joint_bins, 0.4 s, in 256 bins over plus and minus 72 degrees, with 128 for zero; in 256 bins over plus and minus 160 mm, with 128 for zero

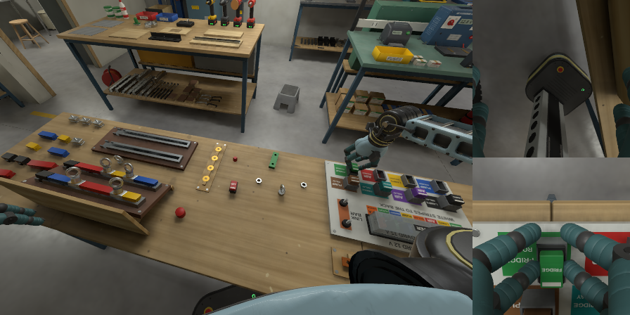R joints 62 94 -80 94 -94 65 -59, 397 -554 929, 12 -7 -99, -50 -87 0, 15, tips 19 -16 131, 19 15 131, -19 16 131, -19 -16 131. L joints 132 99 -116 125 -86 106 -19, 336 398 1083, 0 0 -100, 68 -73 0, 112, tips 19 66 131, 19 -66 131, -19 -66 131, -19 66 131. Torso joints 753. Base. Head -16 50. Camera 125 -21 1448, 61 -18 -77, -28 -96 0

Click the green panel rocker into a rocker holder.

128 128 128 128 128 129 128 41 128 126 128 128 130 127 128 130 128 128 127 128 128 128 128 128 128 128 128 255 128 128 128 128 128 128 128 128 128 128 128 128 128 128 128 128 128 128
